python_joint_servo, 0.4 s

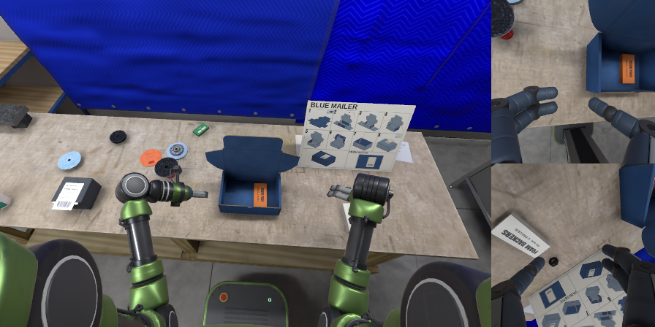R joints 16 -9 123 -23 -100 -80, 444 -327 1046, 43 17 -89, 36 87 34, 86, tips 0 -52 145, 12 51 147, -12 51 147. L joints 20 -12 121 57 -104 77, 432 205 1054, 36 -21 -91, -8 -98 19, 40, tips 0 29 130, 12 -28 131, -12 -28 131. Torso joints 800. Base. Head 3 57. Camera 102 3 1792, 54 3 -84, 5 -100 0
right.servo_j([0.272, -0.164, 2.150, -0.408, -1.744, -1.398])
right.gripper.move(0.086)
right.move_thumb(0.000, -0.052, 0.145)
right.move_index(0.012, 0.051, 0.147)
right.move_middle(-0.012, 0.051, 0.147)
left.servo_j([0.345, -0.215, 2.120, 1.000, -1.811, 1.345])
left.gripper.move(0.040)
left.move_thumb(0.000, 0.029, 0.130)
left.move_index(0.012, -0.028, 0.131)
left.move_middle(-0.012, -0.028, 0.131)
torso.move(0.800)
base.move(0.000, 0.000, 0.000)
head.move(0.050, 1.000)

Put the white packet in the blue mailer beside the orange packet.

right.servo_j([0.288, 0.008, 1.816, -0.656, -1.659, -1.974])
right.move_index(0.012, 0.050, 0.147)
left.servo_j([0.345, -0.215, 2.121, 1.000, -1.811, 1.345])
left.move_index(0.012, -0.029, 0.131)
